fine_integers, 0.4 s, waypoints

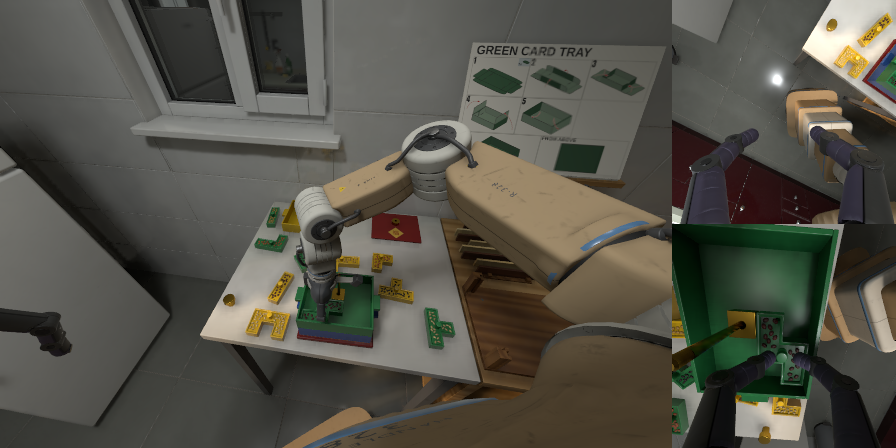R 370 -137 915, 1 0 -100, -85 52 -1, 19, tips 0 -18 146, 0 18 146. L 340 266 1165, 0 0 -100, 0 -100 0, 59, tips 0 38 146, 0 -38 146. Base. Head -26 43. Camera 92 -35 1478, 66 -32 -68, -44 -90 0
37033,-13734,91523,-15377,27311,-75,1940,0,-1770,14574,0,1830,14587,34041,26571,116527,-31406,2,45,5936,0,3845,14575,0,-3751,14643,0,0,0,-4502,7502

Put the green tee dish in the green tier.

32146,-19865,93901,-18970,24889,-1869,2052,0,-1870,14574,0,1926,14626,34000,26622,116532,-31406,1,42,5980,0,3866,14576,0,-3758,14650,-9,-2,-1,-4497,7505
